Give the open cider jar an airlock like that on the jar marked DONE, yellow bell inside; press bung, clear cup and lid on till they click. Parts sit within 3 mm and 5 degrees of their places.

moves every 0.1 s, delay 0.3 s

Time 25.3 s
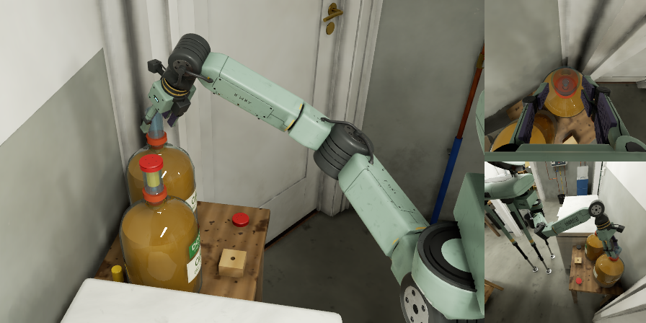C535 R451651503462583540573500569060e551642457

R479491459499500499471
R465494463
R458500468
R455507471500501500500
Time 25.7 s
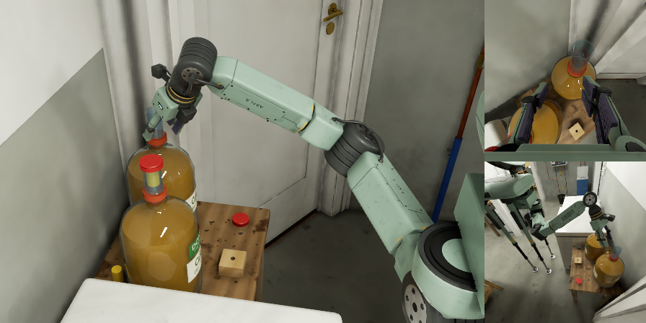C535 R453647486461583540573500569060e556642458

R457516474500505500500
R462525476500510500500
R468534478501514499500
R476540482501516499500
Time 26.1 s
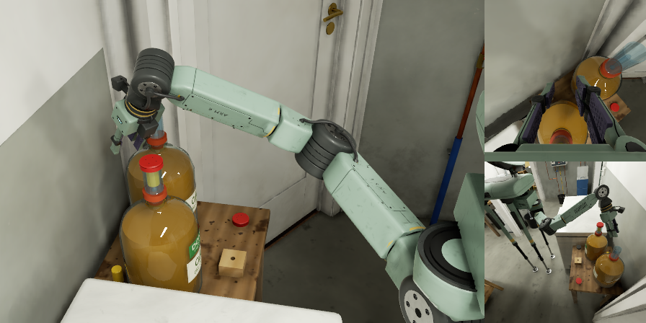C535 R435648472463584540574500567033e540638452

R483543487500518499500e472518482
R489542491500518499500e476519483
R492543492500518498500
R495541494500517498500
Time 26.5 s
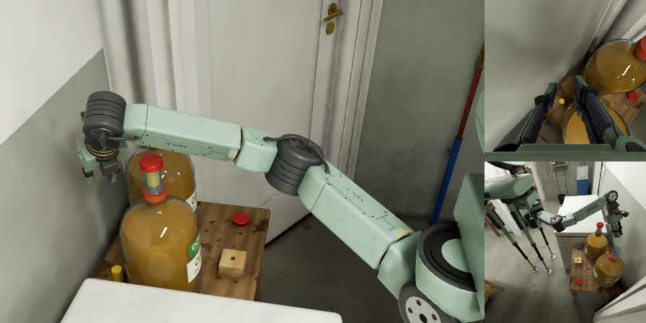C535 R422663464474584548587498550031e525640443

R497543494500518498500
R498543495501518498500
R501544494500518498500
R504546493500517499500
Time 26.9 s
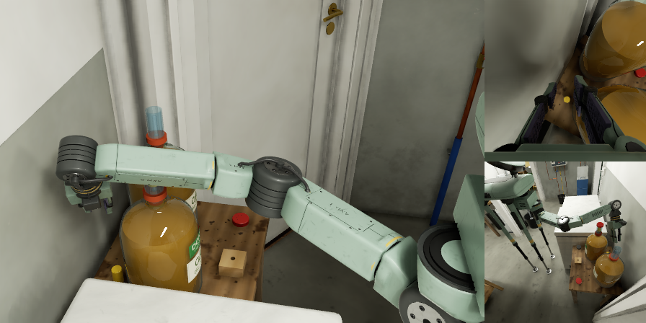C535 R419682461491585552597496524031e514648436

R506544493500515499500
R508543493500513499500
R507536495500510499500
R505527497500507499500
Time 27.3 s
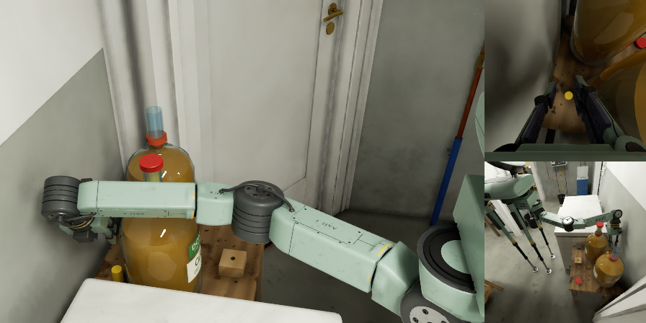C535 R420702458507585553600493498031e506656427

R502516498
R501507499500501500500
hold
hold
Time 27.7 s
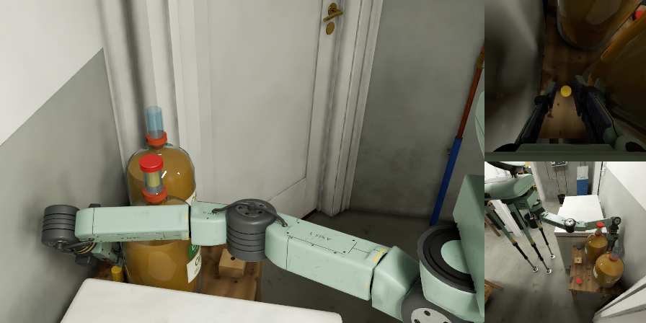C535 R422716456515584551598492484031e504663423

hold
hold
R499499500
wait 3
R501508500
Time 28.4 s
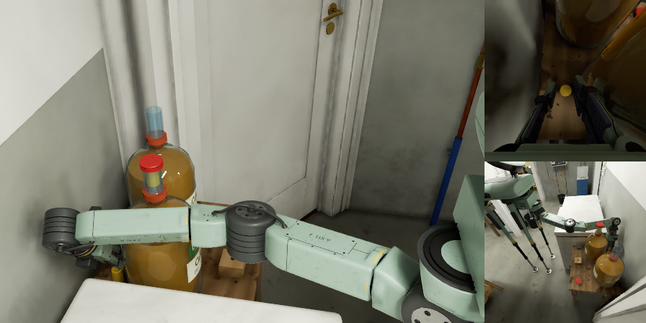C535 R422717456516585551598492483031e503664422

R502515500500501500500
R503517500
R502514500
R501508500
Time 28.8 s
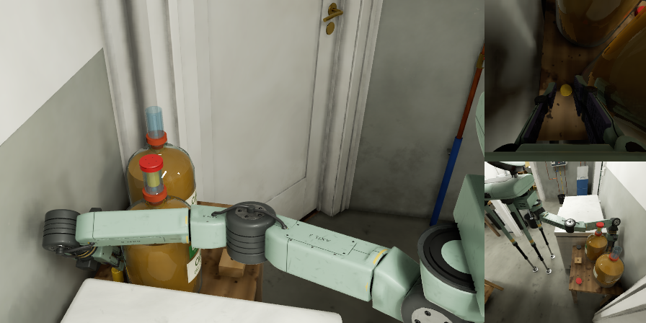C535 R423719456516585551598492483031e503665422

R501504500
hold
hold
R499499500500500501469
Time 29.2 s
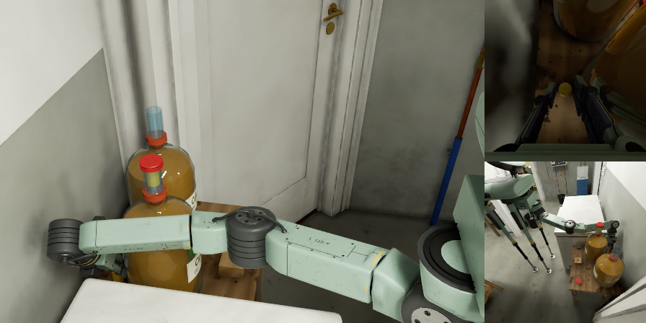C535 R423724456516585551598492483031e504668422

R500500500
hold
hold
hold
